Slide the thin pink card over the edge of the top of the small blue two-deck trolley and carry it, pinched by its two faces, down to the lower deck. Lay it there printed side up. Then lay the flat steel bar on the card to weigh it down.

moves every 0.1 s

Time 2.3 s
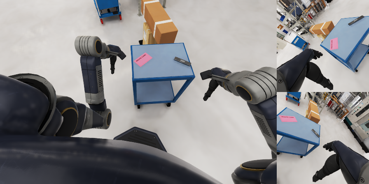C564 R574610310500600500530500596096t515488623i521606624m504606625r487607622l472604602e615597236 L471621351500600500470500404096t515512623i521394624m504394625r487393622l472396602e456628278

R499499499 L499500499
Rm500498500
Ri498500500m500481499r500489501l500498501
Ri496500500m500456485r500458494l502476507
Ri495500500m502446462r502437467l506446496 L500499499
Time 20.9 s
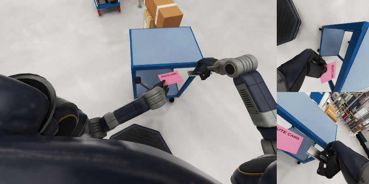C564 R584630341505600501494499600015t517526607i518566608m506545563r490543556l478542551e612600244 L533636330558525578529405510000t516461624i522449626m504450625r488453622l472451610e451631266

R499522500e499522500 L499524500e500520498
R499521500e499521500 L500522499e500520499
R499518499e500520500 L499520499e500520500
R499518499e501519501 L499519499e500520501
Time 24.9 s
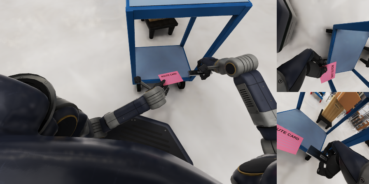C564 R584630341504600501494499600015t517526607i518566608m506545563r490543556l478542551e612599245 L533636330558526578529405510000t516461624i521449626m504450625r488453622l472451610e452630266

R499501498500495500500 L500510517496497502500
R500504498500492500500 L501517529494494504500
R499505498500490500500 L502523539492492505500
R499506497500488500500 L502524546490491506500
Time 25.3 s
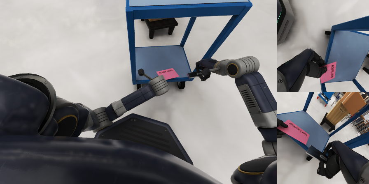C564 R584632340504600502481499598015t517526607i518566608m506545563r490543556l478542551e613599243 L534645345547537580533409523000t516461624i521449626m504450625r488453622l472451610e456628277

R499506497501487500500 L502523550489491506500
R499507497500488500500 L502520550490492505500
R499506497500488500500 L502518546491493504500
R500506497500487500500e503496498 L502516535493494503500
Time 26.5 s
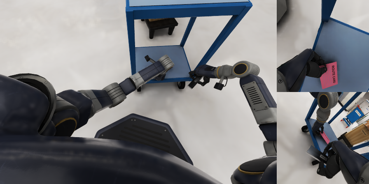C564 R583643337503600504429499570015t517526607i518566608m506545563r490543556l478542551e613598243 L536665373531558576537420546000t516461624i522448626m504449626r488452621l472451610e472615301

R499507497500487500500 L500498501492501503500t500501500i499500500m500499500r500499500l500499500
R499507497500487500500 L500497500491500504500t500502499i500498500m500498499r500498500l500497500
R499506498500488500500 L500497499491500504500t500503499i500497500m500497499r500496500l500496500
R498506497500488500500e501496509 L498497497493500503500t500503500i500497499m500496500r500496500l500495500
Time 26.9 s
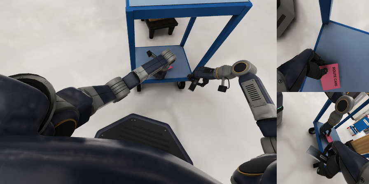C564 R583647336502600504417499555015t517526607i518566608m506545563r490543556l478542551e612598245 L536665372528568567542428556003t516466624i521447626m504447625r488449622l472447610e476610305

R498506498500488500500 L496498494496500502500t499508500i500486498m500489500r500485501l500486500
R493507505500492500500 L495499490498500501500i500488498r500487500l500488500
R487508514 L494499487t500502500i500493500m500494500r500492499l500493500
R478509526500505500500 L493498485r500498499l501497500
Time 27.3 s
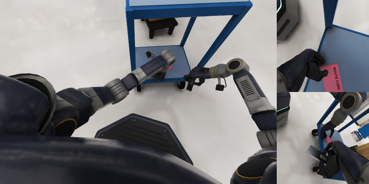C564 R579651340501600504412499548015t517526607i518566608m506545563r490543556l478542551e611598251 L533664367527571565543431558020t515471624i521435625m504437625r488437621l472435610e475612304

R471510536500512499500 L494496483t500498500
R466511542500516499500e483499533 L492492480i500501500
R465511544501517500500e481497535 L490487476501499499500t500504500i500496500m500495500r500495500l500495500
R465511544501517500500 L490481468503498499500t500509500i500491500m500491500r500491500l500491500
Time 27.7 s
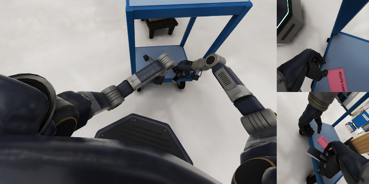C564 R564657358502600503425499567015t517526607i518566608m506545563r490543556l478542551e604597265 L530660357527570566542429557023t515472624i521434625m504434625r488433621l473431610e469617299

R466511543501517500500 L490478462504497499500i500492500
R469510539501515500500 L490480464504497498500
R473510534501513499500 L492485471504498498500
R479511527501510499500 L496491482503499499500
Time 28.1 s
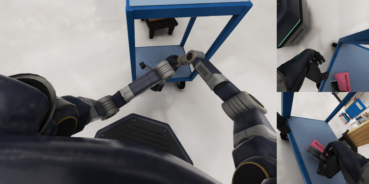C564 R551663375503600502441500581015t517526607i518566608m506545563r490543556l478542551e591596280 L526652343527565571538425554035t515479624i521428625m504428625r488427621l473425610e464623289

R484511521501507500500 L499496493502499500500
R488510517501505500500 L500499498
R490507514501504500500
R493504509
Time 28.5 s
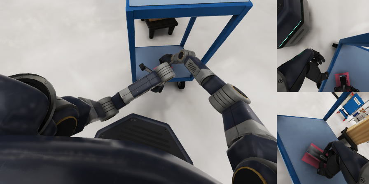C564 R546667381503600502446500584015t517526607i518566608m506545563r490543556l478542551e580595287 L526651342526564572538425554036t515479624i521428625m504428625r488427621l473425610e463624288

R496501505501501500500
hold
hold
hold
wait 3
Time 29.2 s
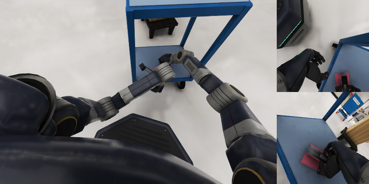C564 R545668382503600503447499585015t517526607i518566608m506545563r490543556l478542551e578595288 L526651342526564572538425554036t515479624i521428625m504428625r488427621l473425610e463624288

R500501499
R501503499t499509496i501488494
R501504499
R501503499
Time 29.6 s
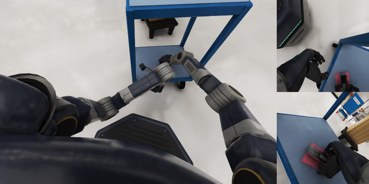C564 R546670382503600503447499585015t517526607i517566608m506545563r490543556l478542551e577595288 L526651342526564572538425554036t515479624i521428625m504428625r488427621l473425610e463624288

R500503499
R500503499
R499503499
R500504500
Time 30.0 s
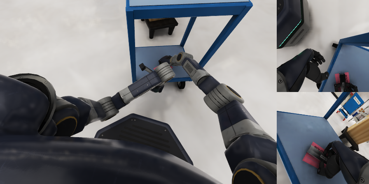C564 R546672382503600503447499585015t517526607i517566608m506545563r490543556l478542551e576596288 L526651342526564572538425554036t515479624i521428625m504428625r488427621l473425610e463624288

R500504500
R500498499
hold
hold
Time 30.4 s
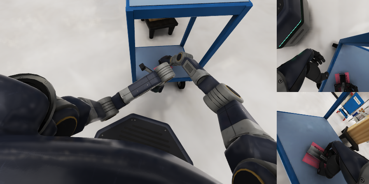C564 R546672382503600503447499585015t517526607i517566608m506545563r490543556l478542551e576596288 L526652342526564572538425554036t515479624i521428625m504428625r488427621l473425610e463624288

R500498499
hold
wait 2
R500499500t500507497i502491496
Rt500502499i501497499
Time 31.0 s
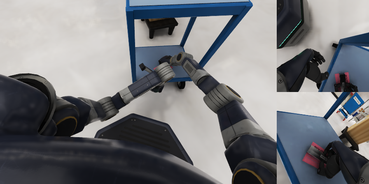C564 R546672382503600503447499585015t517526607i517566608m506545563r490543556l478542551e576596288 L526651342526564572538425554036t515479624i521428625m504428625r488427621l473425610e463624288

Rt500499500i500501500
R500499499t499497500i499502500
Rt499496501i499504500
Rt499495501i499504500
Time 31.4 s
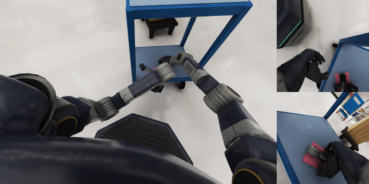C564 R546672382503600503447499585019t516523607i517569608m506545563r490543556l478542551e576596288 L526651342526564572538425554036t515479624i521428625m504428625r488427621l473425610e463624288

Rt500498500i500504500m500499502r500499502l500499501
Rm500499504r500498503l501498502
R500498499t500497499i499505500m500499506r500499504l501499504
R500494499m500500506r500499504l500499503
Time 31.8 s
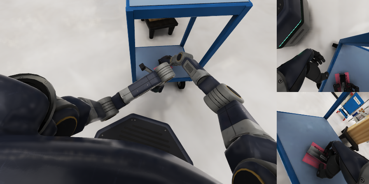C564 R546671382503600503447499585025t516519607i516575608m506543568r490541560l479540554e576596288 L526651342526564572538425554036t515479624i521428625m504428625r488427621l473425610e463624288

R501489498m500500506r500499504
R502481493501498500500m500500505r500499505l500500502
R505476485500496500500t499495503i499504503
R511476472500492500500t499494505i499505505
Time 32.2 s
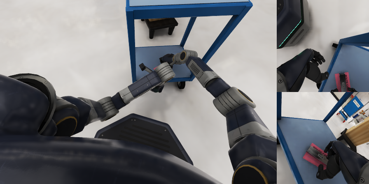C564 R548663377503600504443499582031t515515609i515579610m506543574r490540565l478540556e584596284 L526651342526564572538425554036t515479624i521428625m504428625r488427621l473425610e463624288

R516477461500488500500m500500501r500500501l500500502e539505469
R518478453499486500500e538505464
R519479451499485500500e532505462
R518482454499486500500e525505464
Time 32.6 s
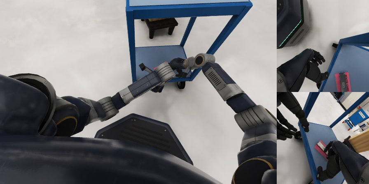C564 R556654357503600505428499569036t515512612i515582613m506543574r490540566l478540558e600599269 L526651342526564572538425554036t515479624i521428625m504428625r488427621l473425610e463624288

R515485460499488500500l501499501e519503471
R510490473499491500500
R505494486499495500500
R501497494
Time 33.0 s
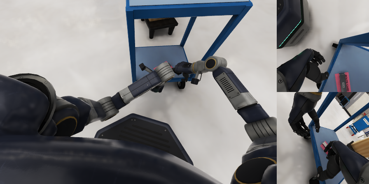C564 R560650347502600505421499561036t515512612i515582613m506543574r490540566l479539559e606599259 L526651342526564572538425554036t515479624i521428625m504428625r488427621l473425610e463624288

hold
hold
hold
hold
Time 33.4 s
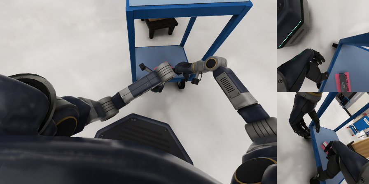C564 R560650347502600504421499561036t515512612i515582613m506543574r490540566l479539559e606599259 L526651342526564572538425554036t515479624i521428625m504428625r488427621l473425610e463624288

hold
hold
hold
hold
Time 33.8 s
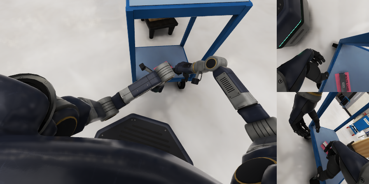C564 R560650347502600504421499561036t515512612i515582613m506543574r490540566l479539559e606599259 L526651342526564572538425554036t515479624i521428625m504428625r488427621l473425610e463624288

done
